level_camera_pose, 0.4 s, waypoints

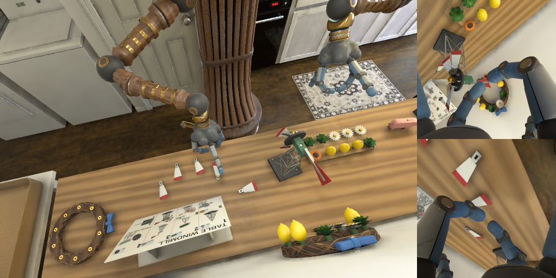R -65 837 379, 9 97 -22, 93 0 37, 12, tips 0 -16 163, 146 0 158, 0 16 163, -144 0 160. L 432 603 493, 12 77 -63, 97 3 23, 13, tips 0 16 163, 146 0 157, 0 -16 163, -146 0 158. Base. Camera 1754, -8 88 46, 100 9 0
R484709345509597478593500537012t500500500i500500500m500500500r500500500 L608651373512577437597503523013t500500500i500500500m500500500r500500500 B500500500

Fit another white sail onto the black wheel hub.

R466717342499600501593500537012r497500497 L608651373512577437597503523012t500499500r501500501
